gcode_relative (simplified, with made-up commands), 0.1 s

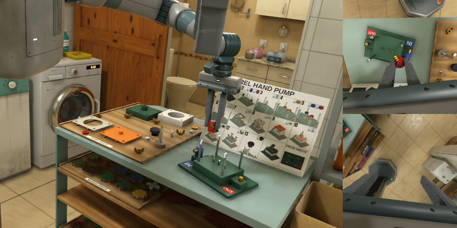R 435 -289 496, 0 0 -100, 0 -100 0, 128. L 540 331 167, 0 0 -100, -91 41 0, 25. Camera 411 -687 530, -1 95 -32, 99 5 11

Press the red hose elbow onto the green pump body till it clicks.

T2 G91 G1 X14.3 Y-16.0 Z0.6 A0.0 B0.4 C-5.8 S0.7
